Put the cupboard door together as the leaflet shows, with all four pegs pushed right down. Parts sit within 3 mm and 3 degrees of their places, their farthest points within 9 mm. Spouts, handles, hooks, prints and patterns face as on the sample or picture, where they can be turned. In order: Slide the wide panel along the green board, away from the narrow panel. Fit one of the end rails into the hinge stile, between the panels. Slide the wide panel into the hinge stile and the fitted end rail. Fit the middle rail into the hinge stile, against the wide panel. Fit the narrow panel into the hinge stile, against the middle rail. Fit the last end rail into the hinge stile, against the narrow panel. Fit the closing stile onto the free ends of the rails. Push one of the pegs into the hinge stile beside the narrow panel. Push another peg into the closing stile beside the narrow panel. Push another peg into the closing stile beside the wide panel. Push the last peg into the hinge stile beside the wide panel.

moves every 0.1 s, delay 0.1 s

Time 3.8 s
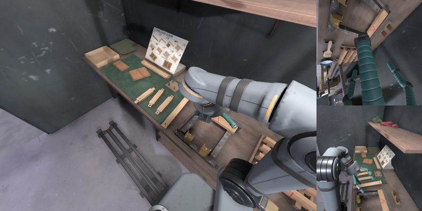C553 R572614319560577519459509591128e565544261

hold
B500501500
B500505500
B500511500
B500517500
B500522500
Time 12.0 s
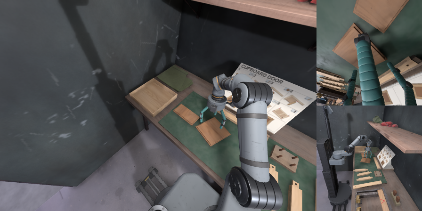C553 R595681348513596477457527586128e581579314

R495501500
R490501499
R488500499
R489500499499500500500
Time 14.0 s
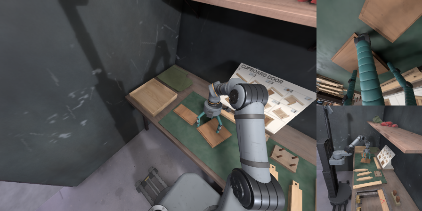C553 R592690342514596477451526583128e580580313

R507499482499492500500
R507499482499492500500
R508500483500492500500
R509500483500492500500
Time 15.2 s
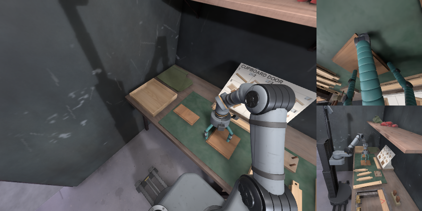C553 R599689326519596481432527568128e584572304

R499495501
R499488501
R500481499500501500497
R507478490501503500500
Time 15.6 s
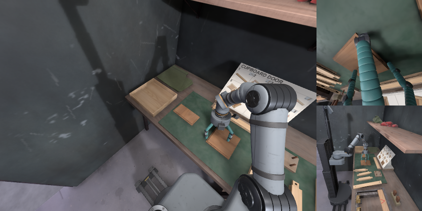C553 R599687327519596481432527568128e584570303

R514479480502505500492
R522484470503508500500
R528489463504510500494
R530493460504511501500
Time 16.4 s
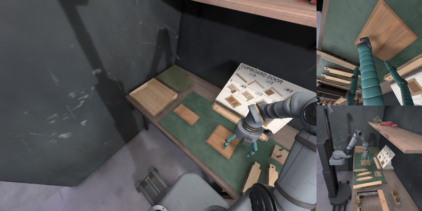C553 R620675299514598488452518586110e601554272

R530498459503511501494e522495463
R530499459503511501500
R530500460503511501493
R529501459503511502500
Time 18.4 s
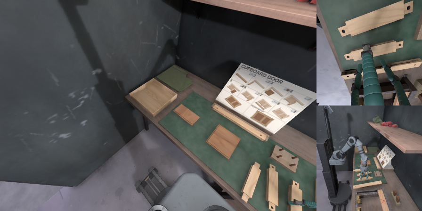C553 R668681232500600500511500599078e635559222

R505505506
R507508509499500499500
R508511509
R506513507
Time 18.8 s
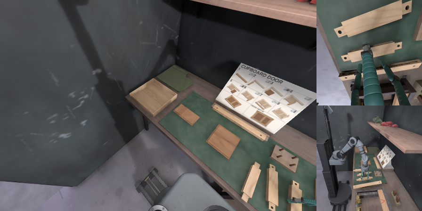C553 R670684235501600499511500599078e638562226

R502513503
R501509501
R500506500
hold
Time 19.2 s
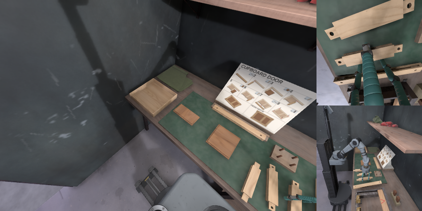C553 R671688236501600499511501599079e640565227

hold
hold
R500500500500500500471
hold
hold
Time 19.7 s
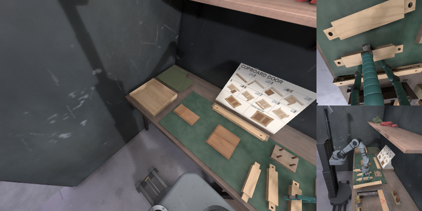C553 R671689236501600499511500599077e641565227

hold
hold
hold
hold
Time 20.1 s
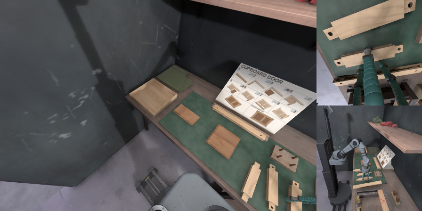C553 R671689236501600499511500599060e641565227

hold
hold
hold
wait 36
R500497500
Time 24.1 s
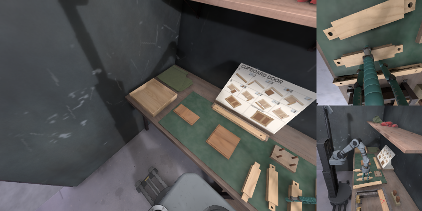C553 R671689236501600499511500599059e641565227

R500493500
R499485501
R498478503500502500500
R492477511500509500500
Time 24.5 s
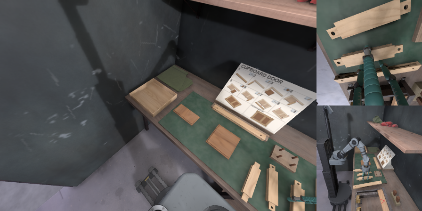C553 R671684236501600500511500599059e638563227

R486480521500516500500
R479487531500523500500
R475493537500528501500
R473496540500531501500
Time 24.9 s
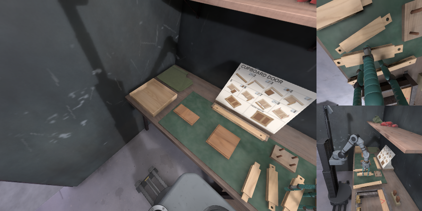C553 R663677249502600499544500590059e629556234

R473496540501532501500
R473497540501531500500
R472497540501531501500
R472498540501532501500
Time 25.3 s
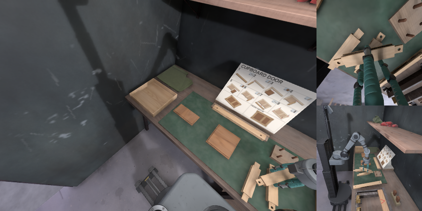C553 R651675267501600500580499560059e622554247

R473498540500532501500
R473498540500532500500
R473499541501532500500
R473500540501531500500
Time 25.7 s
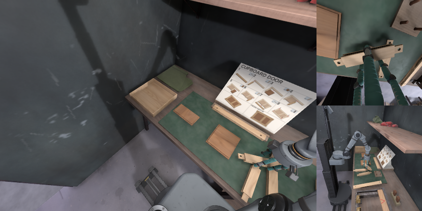C553 R639675285501600500599499515059e614553260

R473500540500531500500
R473501541500532500500
R473501541501532500500
R473502540501531500500
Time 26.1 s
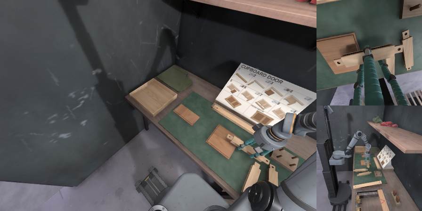C553 R627675303501600500595499468059e607554273

R473502540501532500500
R472502541501532500500
R473503541501531500500
R473504540501531500500
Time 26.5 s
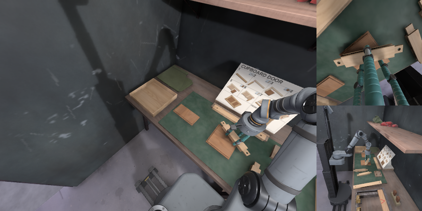C553 R615676321500600500569500427059e598557287

R473504540501531500500
R473505540500532500500
R473506540500532500500
R474506540501531500500
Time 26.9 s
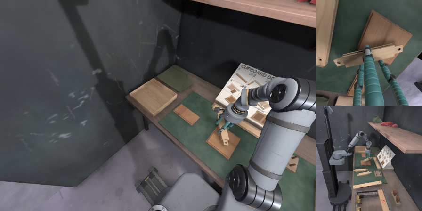C553 R603679339500600499527499404059e590563300

R474505539501530499500
R475505536501528499500
R479505532501525500500
R485504523501518500500
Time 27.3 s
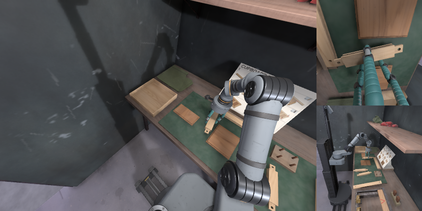C553 R592681355500600500484500401059e582570310

R491503514501511500500
R496501506
R499500502501501500500
hold
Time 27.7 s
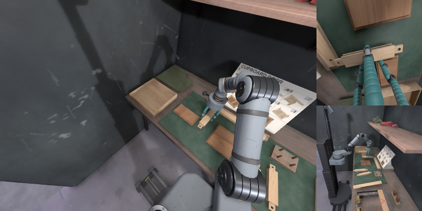C553 R590682358500600500475500403059e580572313

hold
R500502499
R500505499
R500510499
R501513499
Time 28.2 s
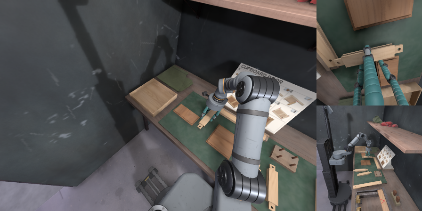C553 R590684358500600501475501403059e580573313

R501512499
R501510500500501500500
R502507501
R503503502
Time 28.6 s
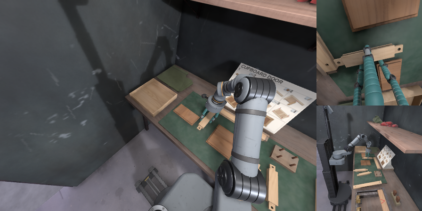C553 R590689358500600500474500404059e581576315

R503501501
R503501500
R502501500
hold
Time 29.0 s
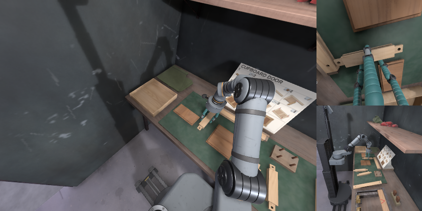C553 R591689359500600501474501403059e581576315

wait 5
R501501501
R502501501
R503501502
R504501503
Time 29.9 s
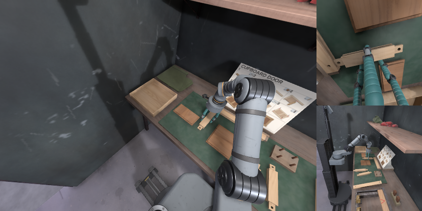C553 R592689359500600501474501403059e582576316

R504501504
R504501504
R504501504
R504501504
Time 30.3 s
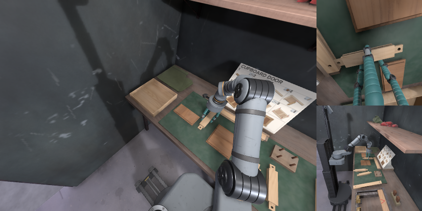C553 R593689360500600500474500404059e582577316

R504501504500499499500
hold
hold
hold
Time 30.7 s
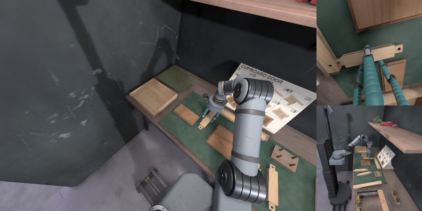C553 R593689360500600500474500403059e582577316

R502501502
R501501502
R500501501
R500501500501500500510
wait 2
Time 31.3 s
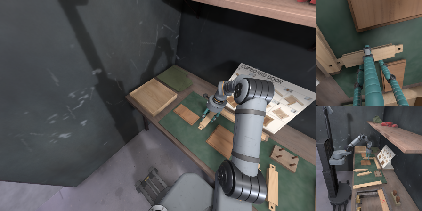C553 R593689360500600500474500403061e582577316

hold
R499498500
R499492500
R499485499
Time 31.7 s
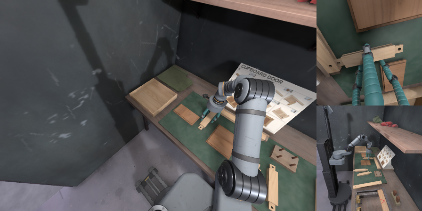C553 R593689359500600501474501403070e582576315

R498478494498503499500
R496476486494507499505
R491482472489513498500
R487491460486519496508
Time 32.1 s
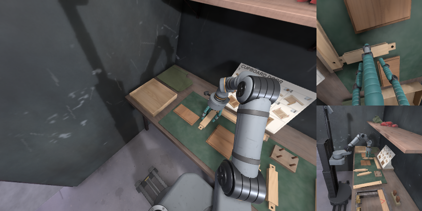C553 R591679355501600495467496406071e579571312

R485498455485521494500
R486504459485519494500
R491512471489513496500
R496518484494507498500
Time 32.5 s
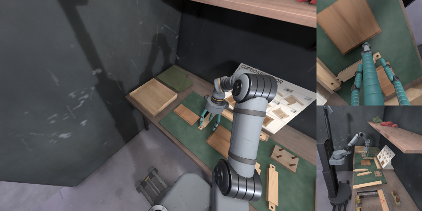C553 R586679340504597477443483419077e575569312

R498519493497503499500
R499516498
R499514499499500501500
R500511499499500502500
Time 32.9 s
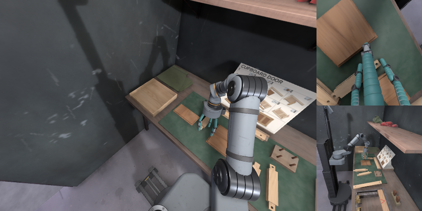C553 R584687335504595470438479425078e574575316

R499511498498500502500
R498513496496501503493
R497514496494502503500
R496514496493504503484
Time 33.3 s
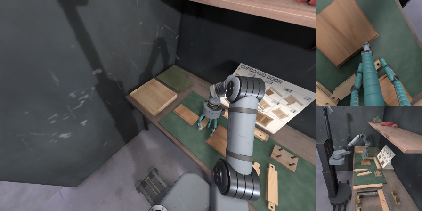C553 R585688337503596471437479425078e575577319

R496514497492505504500
R496515497491506504489
R497516498491506504500
R497516497491506505491
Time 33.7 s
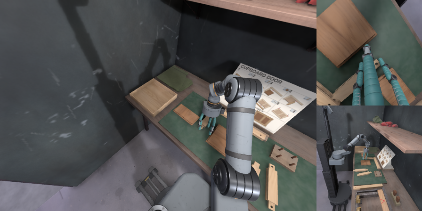C553 R585688338503594467432478430062e575580321

R497516497492505505500
R497516497492505505490
R497516497491506505500
R497516497491506506490
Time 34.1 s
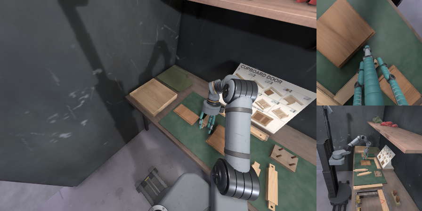C553 R585687340501593463427475436054e576584323

R497517496491506506500
R497517496491506505490
R497517496491507505500
R497518496491508505490
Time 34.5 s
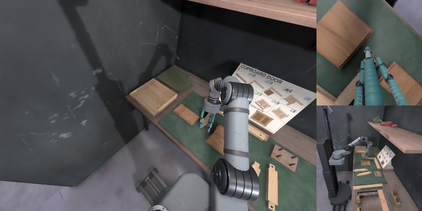C553 R585687341497590457423470443046e578590325

R498518496491509505500
R499519497491511506490
R500519498493510506500
R501519498494509505500
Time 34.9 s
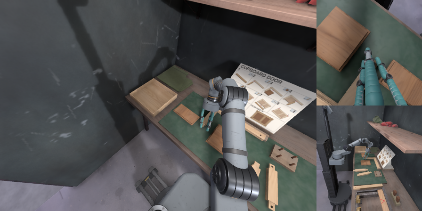C553 R585687342493586450419466452040e579598328

hold
hold
R503519498497505505506
hold
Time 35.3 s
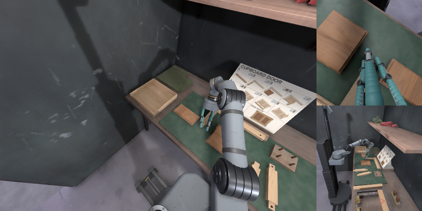C553 R585687342490585448418464456039e580601329

R503519498498505504505
hold
hold
hold
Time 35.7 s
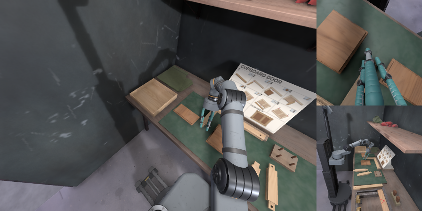C553 R585687342490585449418464456039e580601329

hold
R503517498498504503500
R503515498499503503509
R502512498500501502500
R502507499501499501510
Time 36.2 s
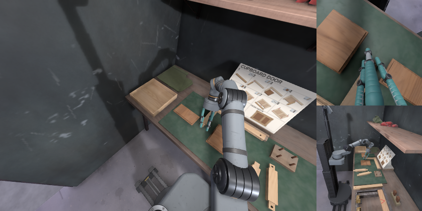C553 R584687341490586450418464455039e580598327

R502501498502496500500
R501493498503495499500
R500482497503496499500
R501475496503495500503
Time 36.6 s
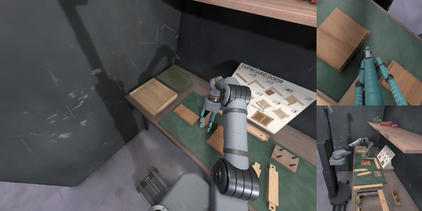C553 R584683339494588453421467448049e578589324

R507477491505492500500
R511483486508488499514
R514490481512484499500
R515496479514481499522
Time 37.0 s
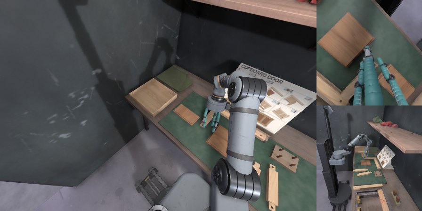C553 R588676333503593465432476431063e576571313

R516500478515481500500
R515503479515482500517
R515503480515483500500
R513503482516483501516
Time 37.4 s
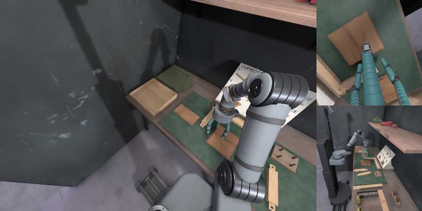C553 R595676325510599490454496411088e578557297

R511503483516484501500
R510502485515486501512
R507501490511490501500
R504501495507495500500
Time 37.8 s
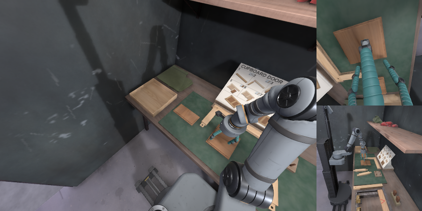C553 R599676318509599514473516405105e583551284

R504502498504497500500e509500491
R504501498504497500500e514501488
R504501496504497500500e515501485
R503501495504497501500e516503484
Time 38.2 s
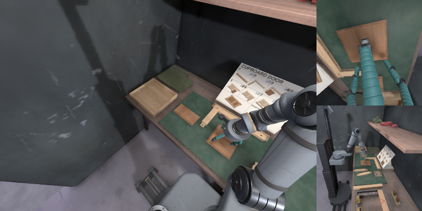C553 R601676317509597521478522405105e588551278

R502502496504496501500e516505481
R501502496505496501508e514507477
R501502495506496501500e512508473
R502501494507496501500
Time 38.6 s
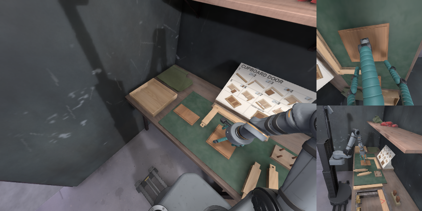C553 R602676316507596527482528406109e593552271

R502501494507495501500
R502501494507495501500
R502500495507495501507
R503500494508495500500
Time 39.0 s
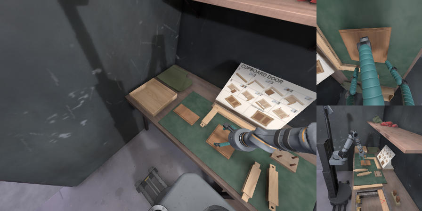C553 R603677313505592538490539408116e596558254

R504500493509494500500
R504500492510494501500
R503500495508495501500e498510477
R502500498e501502492
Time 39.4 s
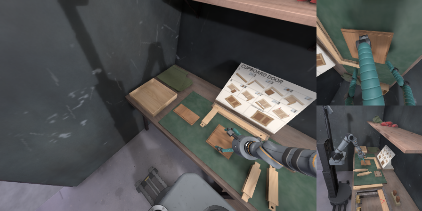C553 R605677311501586550497550414120e595564242

R501500500501499500500e504497503
Re505496507
Re505496508
Re505496509
